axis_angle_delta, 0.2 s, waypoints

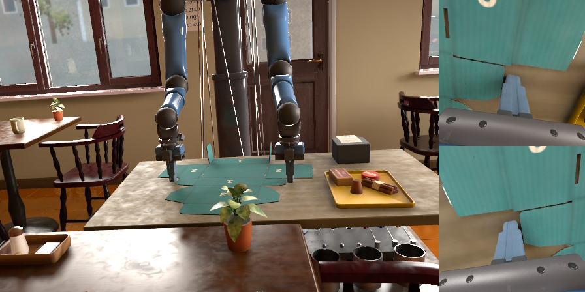R 521 -202 12, 0 0 -100, 14 99 0, 0. L 581 213 12, 0 0 -100, 14 99 0, 0. Base. Camera 1863 86 484, -96 -8 -26, -6 100 -7

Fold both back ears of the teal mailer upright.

right position: 0.1 0.6 -0.2; rotation: 0.64 0.73 0.24 0.2; gripper: 0.1
left position: -0.1 -0.6 -0.2; rotation: 0.37 0.93 0.00 0.5; gripper: 0.0
base: 0.0 0.0 0.0
